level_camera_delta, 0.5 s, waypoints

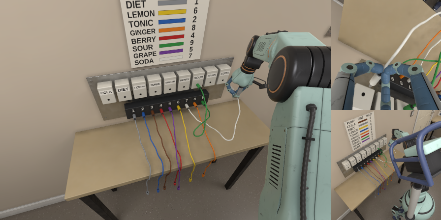R 337 475 606, -4 99 16, -95 1 -30, 0, tips 0 -14 133, 5 2 134, -5 2 134. Base. Camera 1515, 0 69 72, 100 0 0

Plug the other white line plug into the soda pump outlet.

R490496533490499498503t500513491i483490484m518490484 B500500500
